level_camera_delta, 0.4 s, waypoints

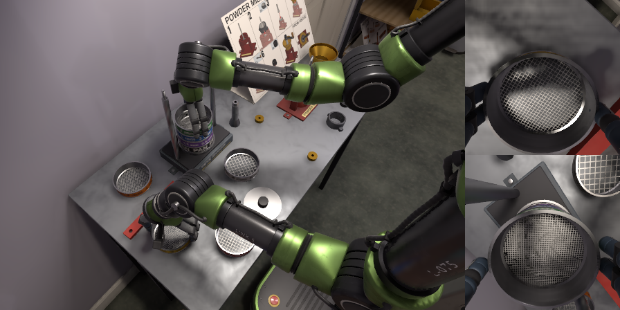R -93 632 563, 0 100 0, 36 0 -93, 110, tips 0 -63 145, 12 64 147, -12 63 146. L -140 756 285, 0 100 0, -99 0 13, 97, tips 0 56 145, 12 -58 147, -12 -58 146. Base. Camera 785, 2 82 57, 100 -2 0

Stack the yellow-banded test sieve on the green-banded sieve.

R539467483500500500475t500514500i500487500m500485500 L506466506500500500485t500478500i500519501m500519501 B500500500
